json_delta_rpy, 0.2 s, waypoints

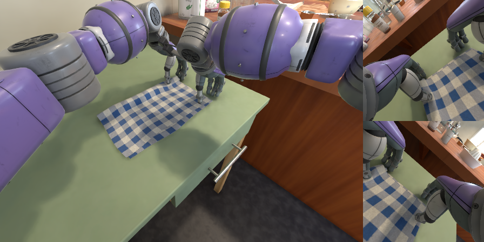R 649 -27 821, -5 2 -100, 85 -53 -5, 46, tips 15 16 124, 21 77 126, 4 78 126, -12 78 122. L 741 84 823, -7 6 -100, -72 69 9, 47, tips 15 -16 125, 21 -77 126, 4 -77 125, -13 -78 122. Base. Head 6 46. Camera 208 8 1148, 69 7 -72, 10 -100 0

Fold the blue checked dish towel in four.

{"right": {"position": {"x": 0.0, "y": 0.0, "z": -10.0}, "rotation": {"roll": 0.1, "pitch": -0.2, "yaw": 0.5}, "grip": 0.49, "thumb": {"thumb_x": 0.3, "thumb_y": -0.8, "thumb_z": 0.1}, "index": {"index_x": 0.0, "index_y": -0.9, "index_z": 0.0}, "middle": {"middle_x": 0.0, "middle_y": 0.7, "middle_z": 0.0}, "ring": {"ring_x": 0.0, "ring_y": -0.2, "ring_z": 0.0}}, "left": {"position": {"x": 0.0, "y": 0.0, "z": -8.0}, "rotation": {"roll": 0.0, "pitch": -0.1, "yaw": 0.0}, "thumb": {"thumb_x": 0.1, "thumb_y": 0.0, "thumb_z": 0.0}, "index": {"index_x": 0.1, "index_y": 0.2, "index_z": -0.6}, "middle": {"middle_x": 0.0, "middle_y": 0.1, "middle_z": -0.9}, "ring": {"ring_x": -0.1, "ring_y": -0.7, "ring_z": -0.1}}, "head": {"pan": -0.2, "tilt": 0.0}}
